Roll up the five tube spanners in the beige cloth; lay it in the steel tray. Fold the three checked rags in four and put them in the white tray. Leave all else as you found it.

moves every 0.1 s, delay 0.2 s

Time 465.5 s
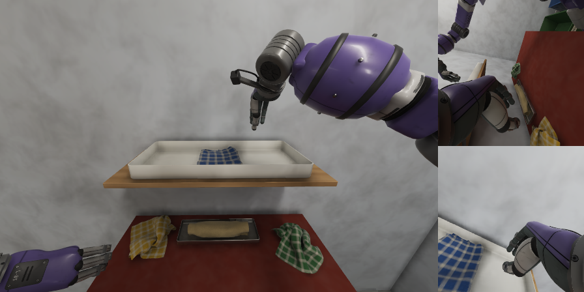C520 R528522368500596529515471594022t515528624i521565625m504565625r487566622e582512289 L424595306507573568401511498030t515476624i521431625m504430625r488430622e374534211 E500520

hold
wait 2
L500500501
L500501503499499499500
L500502506499497499500
L500504509498494498500
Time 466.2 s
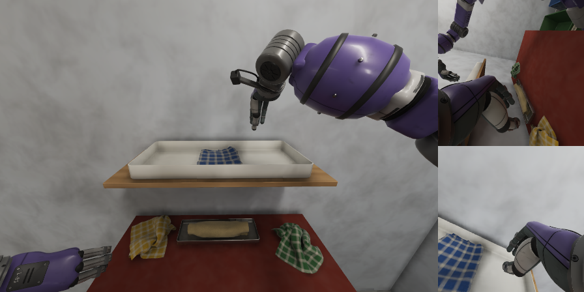C520 R528522368500596529515471594022t515528624i521565625m504565625r487566622e582512289 L424596306507573568401511498030t515476624i521431625m504430625r488430622e374534211 E500520

L501505512498493498500
L502507514497491496500e498499515
L503508516497490495500e498500517
L504510518497488493500e498501519
L505511521497486492500
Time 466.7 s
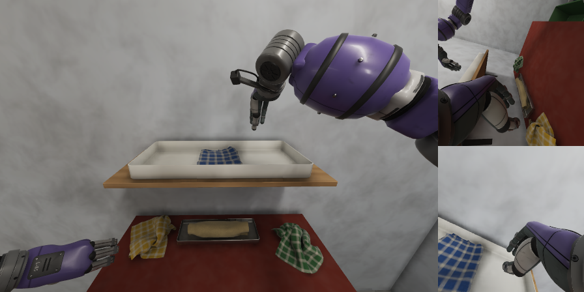C520 R528522368500596529515471594022t515528624i521565625m504565625r487566622e582512289 L424598311503575566402515487030t515476624i521431625m504430625r488430622e373534216 E500520

L505513520497485490500
L506513520497484488500
L505514519497483487500
L505516518497481485500
L503517516497480484500
